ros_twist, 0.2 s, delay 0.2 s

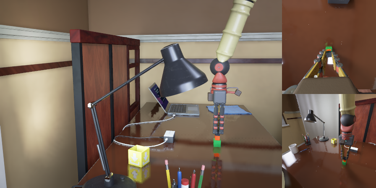R 435 294 831, -1 0 -100, 72 -70 0, 20. Camera -304 1208 1187, 82 -55 -17, -56 -83 -1

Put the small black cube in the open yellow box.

twist: {linear: {x: 0.011, y: 0.082, z: 0.113}, angular: {x: 0.03, y: -0.02, z: -0.09}}
gripper: {position: 0.015}
